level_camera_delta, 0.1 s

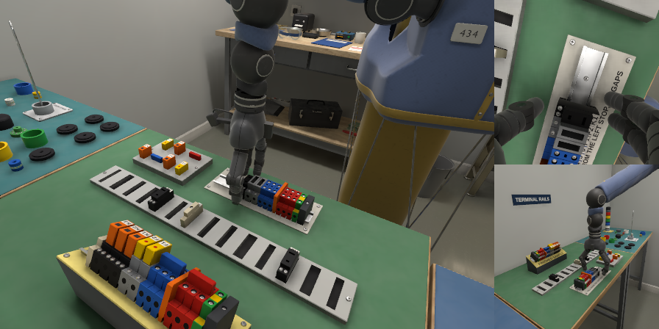R 14 381 495, -1 100 0, 30 0 95, 81, tips 0 -54 176, 15 45 178, -15 54 178. Camera 418, 3 56 83, 100 -5 0

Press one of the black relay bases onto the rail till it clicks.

R500500500500500500488t500508500i500499500m500491500
